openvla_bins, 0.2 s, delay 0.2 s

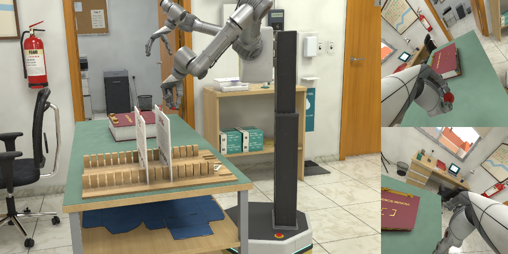R -168 -394 2182, 4 97 23, -99 0 17, 104, tips 9 -10 133, 25 112 135, 7 113 135, -11 113 131. L -71 -91 1745, 3 97 23, 66 15 -73, 20, tips 15 -28 135, 26 -66 135, 7 -63 135, -12 -47 60. Base. Camera 1333, -3 -97 -23

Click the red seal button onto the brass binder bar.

128 128 128 128 128 128 255 128 128 128 128 128 128 128 128 128 128 128 128 128 128 128 128 128 128 12 128 128 128 128 128 128 128 128 128 128 128 128 150 127 126
